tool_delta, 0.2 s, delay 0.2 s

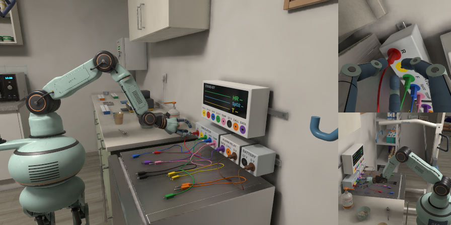R 106 386 1131, 87 35 34, 48 -49 -73, 27, tips 0 -22 146, 18 11 146, -19 11 147. Base. Camera 483, 0 24 97, 100 0 0

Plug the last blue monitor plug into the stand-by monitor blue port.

R494503438520477456499t500500500i499500500m500500500
